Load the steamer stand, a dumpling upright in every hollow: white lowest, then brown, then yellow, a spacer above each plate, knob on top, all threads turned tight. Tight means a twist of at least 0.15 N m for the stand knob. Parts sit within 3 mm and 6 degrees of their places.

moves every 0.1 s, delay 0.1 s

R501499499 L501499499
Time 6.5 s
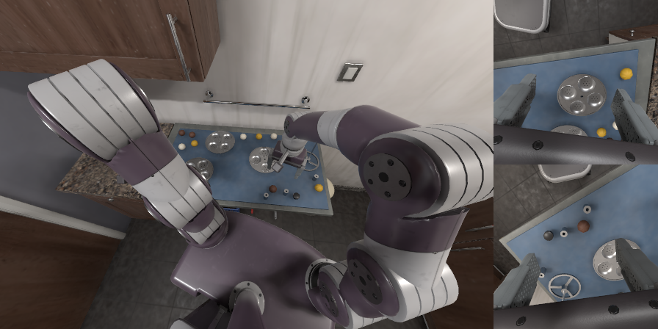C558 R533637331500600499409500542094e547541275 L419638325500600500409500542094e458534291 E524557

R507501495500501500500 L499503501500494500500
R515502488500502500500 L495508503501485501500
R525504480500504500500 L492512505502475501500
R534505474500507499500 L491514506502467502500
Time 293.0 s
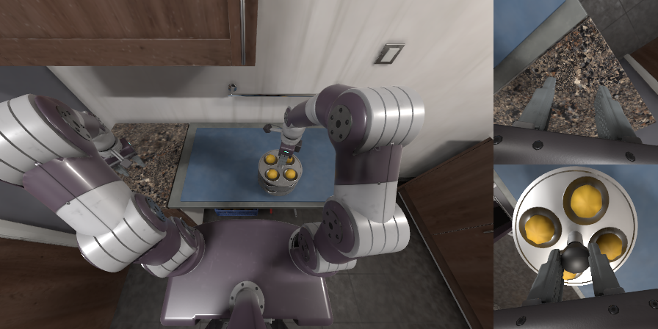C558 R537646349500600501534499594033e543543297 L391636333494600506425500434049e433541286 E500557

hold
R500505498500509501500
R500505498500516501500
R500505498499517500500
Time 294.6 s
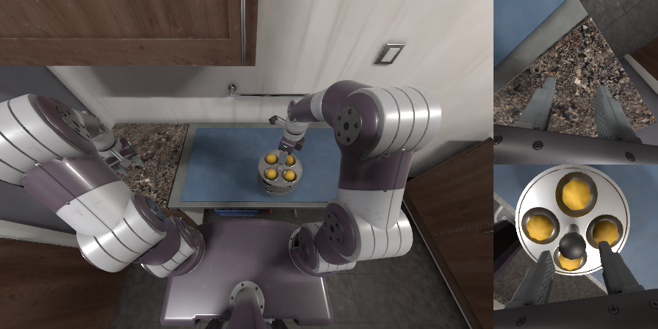C558 R540638348500600500557500582056e545540291 L391636333494600506425500434049e434541285 E500557

R546494490
R553499490
R554500489
R552500488
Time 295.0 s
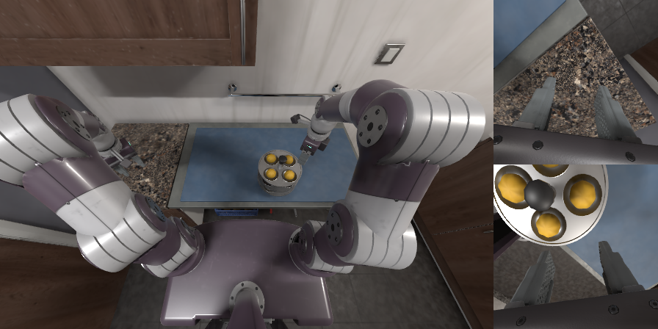C558 R561636344499600500557501582056e551539288 L391636333494600506425500434049e433541286 E500557

R550500489
R544500490
R537500492
R528500494
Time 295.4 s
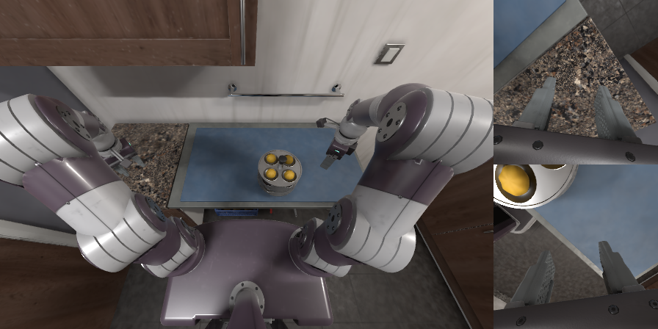C558 R580636340499600500557501582056e557540288 L391636333494600506425500434049e433541286 E500557

R520500495
R511500497
hold
hold
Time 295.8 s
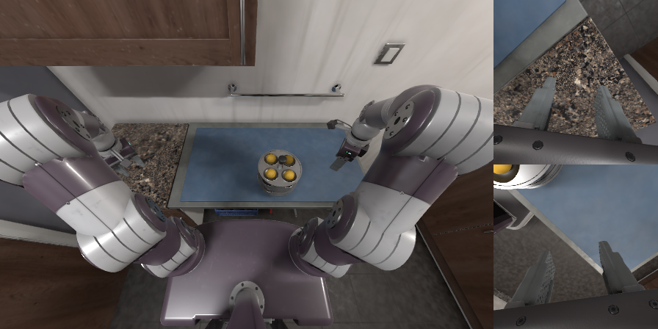C558 R586636339500600500557500582056e559540288 L391636333494600506425500434049e433541286 E500557

hold
hold
hold
hold
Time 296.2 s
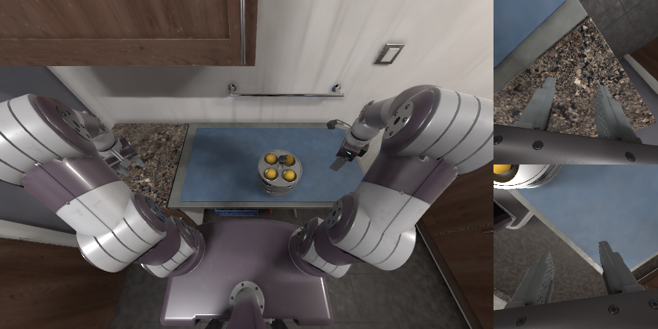C558 R586636339500600500557500582056e559540288 L391636333494600506425500434049e433541286 E500557

hold
hold
hold
hold
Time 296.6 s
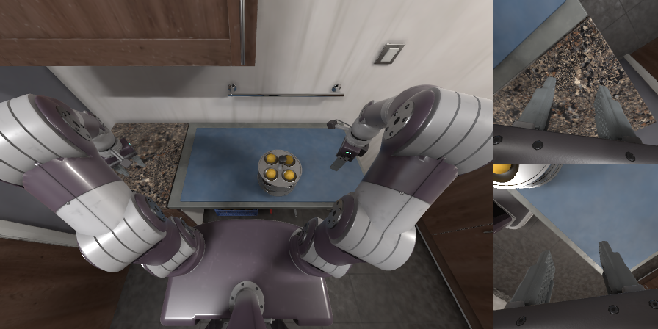C558 R586636339500600500557500582056e559540288 L391636333494600506425500434049e433541286 E500557

done
